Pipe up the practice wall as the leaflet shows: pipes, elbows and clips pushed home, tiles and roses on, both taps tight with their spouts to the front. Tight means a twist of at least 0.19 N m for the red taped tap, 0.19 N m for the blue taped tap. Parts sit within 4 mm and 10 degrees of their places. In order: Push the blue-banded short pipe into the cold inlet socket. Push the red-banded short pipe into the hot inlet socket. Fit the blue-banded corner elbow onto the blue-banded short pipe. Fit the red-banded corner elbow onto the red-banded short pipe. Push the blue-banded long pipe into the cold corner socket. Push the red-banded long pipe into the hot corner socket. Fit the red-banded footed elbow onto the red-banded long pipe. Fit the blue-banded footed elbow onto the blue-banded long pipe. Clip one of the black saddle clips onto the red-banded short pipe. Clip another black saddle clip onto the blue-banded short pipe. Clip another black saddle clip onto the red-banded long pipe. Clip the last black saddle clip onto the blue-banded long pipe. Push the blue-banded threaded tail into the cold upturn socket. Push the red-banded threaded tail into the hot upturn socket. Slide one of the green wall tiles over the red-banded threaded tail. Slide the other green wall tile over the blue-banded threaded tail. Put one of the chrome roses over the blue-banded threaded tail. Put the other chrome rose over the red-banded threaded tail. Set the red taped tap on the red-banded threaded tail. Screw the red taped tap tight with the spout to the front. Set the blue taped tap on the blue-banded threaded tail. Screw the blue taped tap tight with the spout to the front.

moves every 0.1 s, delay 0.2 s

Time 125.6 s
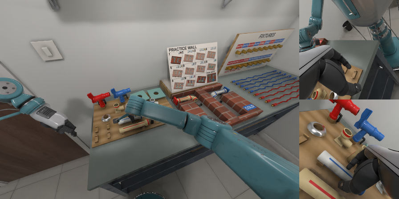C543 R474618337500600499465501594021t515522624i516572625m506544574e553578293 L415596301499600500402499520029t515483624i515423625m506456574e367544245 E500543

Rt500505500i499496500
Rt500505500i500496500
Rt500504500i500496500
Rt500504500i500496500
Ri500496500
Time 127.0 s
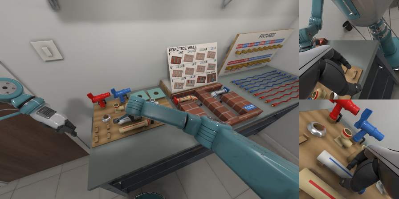C543 R474618337500600499465501594010t515529624i516566625m507544570e553578293 L415596301500600500402499520029t515483624i515423625m506456574e367544245 E500543

R500498500
R500487500t501509498m500500497
R501475500500501500500
R505470501500502500500
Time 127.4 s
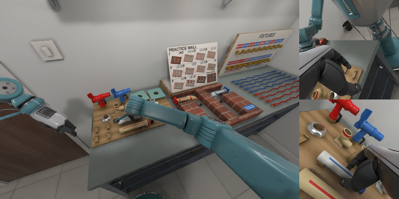C543 R474617337500600499465501594010t515529624i516566625m507544566e553578293 L415596301499600500402499520029t515483624i515423625m506456574e367544245 E500543

R513473502500504500500i500491498m500501498
R529482505500508500500e520493505
R543493507500513500500e530498501
R554498509499516500500e536503498
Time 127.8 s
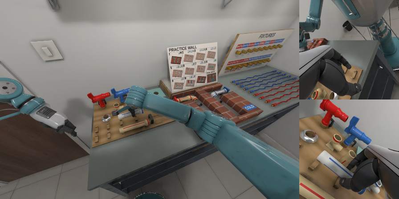C543 R478606338500600500469500595011t515529624i515566625m507545564e554574295 L415596301500600500402500520029t515483624i515423625m506456574e367544245 E500543

R560500510499518500500e539505495
R562501511500518500500e539504493
R562500511500519499500e538501491
R563499510500519499500
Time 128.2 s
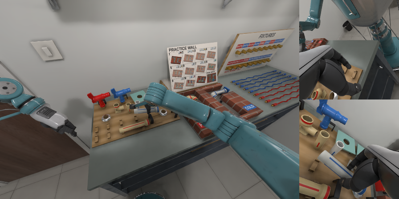C543 R502605342499600500493500600011t516529624i515566625m507545563e569575295 L415596301500600500402500520029t515483624i515423625m506456574e367544244 E500543

R562500510500519500500
R562500511499518500500
R562500511499518499500
R562500510500519499500e530494487
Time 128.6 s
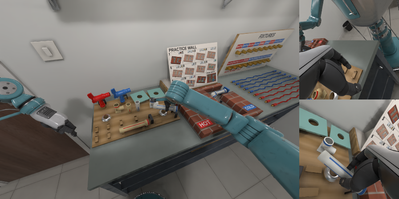C543 R528605346499600500521500598011t516529624i515566625m507545563e585576290 L415596302500600500402500520029t515483624i515423625m506456574e367544245 E500543

R562500510500519500500e529492487
R562499511500519500500
R562499511500518499500
R562500510500518499500
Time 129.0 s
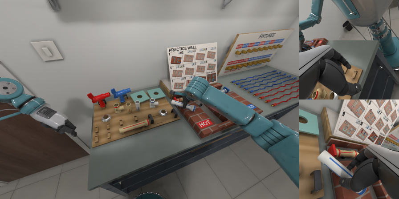C543 R555605351499600500547501588011t516529624i515566625m507545563e598574284 L415596302500600500402500520029t515483624i515423625m506456574e367544245 E500543

R562500510500519500500
R562499511500519500500e515491492
R562499511500518499500e513490494
R562499510501518499500e509491496
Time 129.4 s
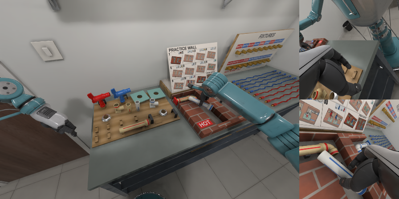C543 R582605355498600500569501572011t516529624i515566625m507545563e607571279 L415596302500600500402500520029t515483624i515423625m506456574e366544245 E500543

R562500510501518500500e506491499
R560501510500518500500
R557504510500517499500
R544507508500513499500
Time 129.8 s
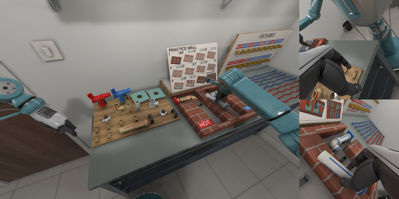C543 R608605360498600500586501551011t516529624i515566625m507545563e611567278 L415596302499600500402499520029t515483624i515423625m506456574e366544245 E500543

R530508505501509499500
R514506502501505499500
R504503501
hold
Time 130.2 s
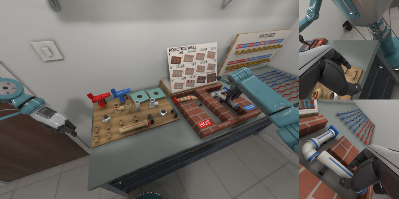C543 R625608362499600500594501535011t516529624i515566625m507545563e609565280 L415596302499600500402499520029t515483624i515423625m506456574e366545245 E500543

R500500500
R500501500t500511497i502489497
R500511500502500500500t501516495i503484495
R500521500503500500500
R500523500t501517495i502484495
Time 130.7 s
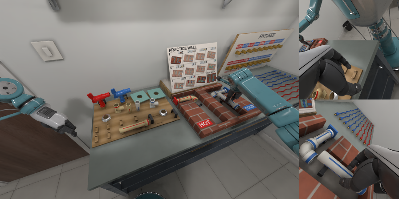C543 R626608363499600501594500535011t515529624i515566625m507545563e609565280 L415596302499600500402499520029t515483624i515423625m506456574e367545245 E500543

R500519500501500500500
R500513501
R499507501
R499503502
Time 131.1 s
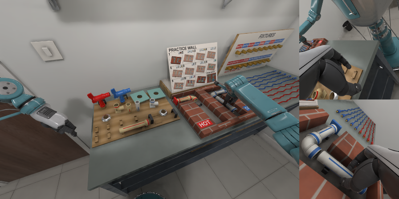C543 R626617363499600503594500535010t515530624i515565625m507545563e608569279 L415596302499600500402499520029t515483624i515423625m506456574e366545245 E500543

R498501504
R497500508
R496500510
R496500510
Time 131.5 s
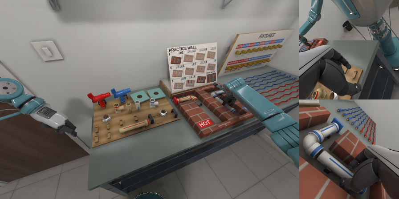C543 R625618364499600504594499535010t515530624i515566625m507545563e607570280 L415596302499600500402499520029t515483624i515423625m506456574e367545245 E500543

R496500510
R496500510
R497500509
R498500506
